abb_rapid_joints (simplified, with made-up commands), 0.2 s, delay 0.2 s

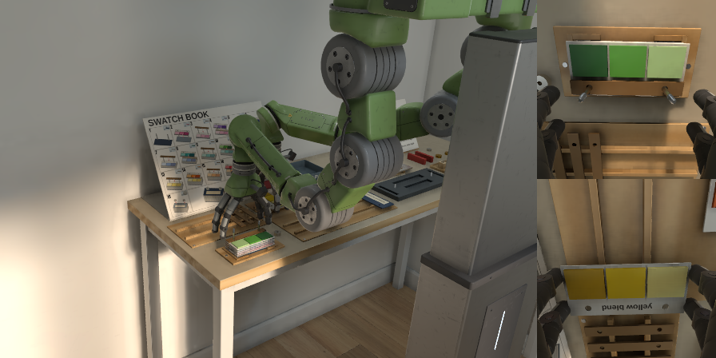R joints -24 25 29 38 144 112 -12, 571 25 37, 0 0 -100, -100 -1 0, 116, tips 18 -66 147, 18 66 147, -18 66 147, -18 -66 147. L joints 0 -11 35 87 124 143 34, 449 199 54, 0 0 -100, -1 100 0, 126, tips 18 71 146, 18 -71 147, -18 -72 147, -18 72 147. Torso joints 755. Base. Camera -585 902 711, 73 -56 -39, -59 -81 4
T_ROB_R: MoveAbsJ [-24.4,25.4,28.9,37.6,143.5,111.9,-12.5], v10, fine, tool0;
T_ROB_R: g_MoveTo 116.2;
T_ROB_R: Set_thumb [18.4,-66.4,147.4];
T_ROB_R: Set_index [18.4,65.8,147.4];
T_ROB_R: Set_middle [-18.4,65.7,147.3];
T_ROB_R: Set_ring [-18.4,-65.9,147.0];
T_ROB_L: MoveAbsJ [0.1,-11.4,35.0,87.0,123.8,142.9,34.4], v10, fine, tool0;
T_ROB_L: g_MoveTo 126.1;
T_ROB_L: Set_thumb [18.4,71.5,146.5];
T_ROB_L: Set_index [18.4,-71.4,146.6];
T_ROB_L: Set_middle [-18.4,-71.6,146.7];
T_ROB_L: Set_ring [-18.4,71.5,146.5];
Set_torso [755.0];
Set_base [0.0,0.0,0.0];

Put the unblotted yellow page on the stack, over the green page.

T_ROB_R: MoveAbsJ [-29.6,19.7,35.7,44.2,137.3,123.1,4.4], v200, fine, tool0;
T_ROB_R: g_MoveTo 101.7;
T_ROB_R: Set_thumb [18.4,-62.6,148.8];
T_ROB_R: Set_index [18.4,58.1,149.5];
T_ROB_R: Set_middle [-18.4,57.0,149.4];
T_ROB_R: Set_ring [-18.4,-56.4,148.9];
T_ROB_L: MoveAbsJ [8.2,-12.5,43.1,84.1,115.1,153.5,29.8], v300, fine, tool0;
T_ROB_L: Set_thumb [18.4,72.0,146.8];
T_ROB_L: Set_index [18.4,-71.8,147.0];
T_ROB_L: Set_middle [-18.4,-71.8,146.7];
T_ROB_L: Set_ring [-18.4,71.4,146.6];
Set_base [0.1,0.0,0.0];
